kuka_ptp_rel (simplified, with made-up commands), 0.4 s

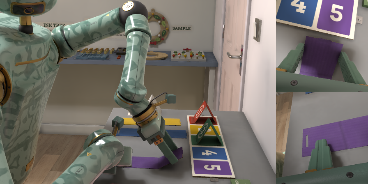R joints 56 45 -59 129 -120 59 -44, 421 -13 709, -2 83 -56, 100 2 0, 0. L joints 138 2 -130 111 -136 68 102, 583 15 728, 57 1 -82, 1 -100 0, 68. Torso joints 99. Base. Camera 583 -962 1200, -10 95 -29, 99 10 0

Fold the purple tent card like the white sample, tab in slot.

R: PTP_REL {A1 0.03, A2 -0.03, A3 -0.01, A4 0.01, A5 -0.04, A6 0.03, A7 0.05}
R: GRIP(0.1)
L: PTP_REL {A1 2.04, A2 -10.15, A3 -6.18, A4 8.78, A5 -24.31, A6 17.97, A7 19.41}
L: GRIP(63.8)
